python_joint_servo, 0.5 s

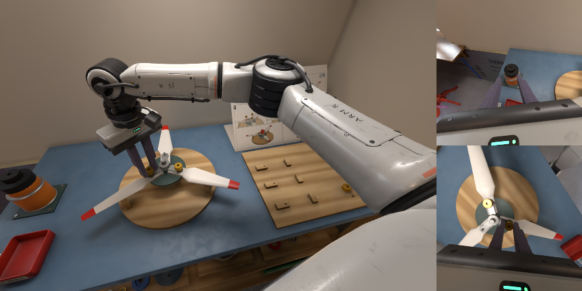R joints 94 8 -91 69 -86 91 -144, 526 -16 110, 0 0 -100, -42 91 0, 23. L joints 96 69 -85 127 -126 77 68, 542 304 226, 74 9 -67, 12 -99 0, 43. Torso joints 377. Base. Head -28 42. Camera 144 -39 493, 66 -35 -67, -47 -88 0
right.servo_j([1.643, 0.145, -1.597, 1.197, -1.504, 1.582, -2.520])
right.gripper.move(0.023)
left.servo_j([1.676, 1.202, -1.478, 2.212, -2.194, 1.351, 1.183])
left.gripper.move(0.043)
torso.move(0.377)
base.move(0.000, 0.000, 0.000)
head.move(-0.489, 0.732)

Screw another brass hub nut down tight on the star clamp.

right.servo_j([1.644, 0.143, -1.606, 1.193, -1.499, 1.577, -1.914])
right.gripper.move(0.000)
left.servo_j([1.676, 1.201, -1.479, 2.211, -2.194, 1.351, 1.183])
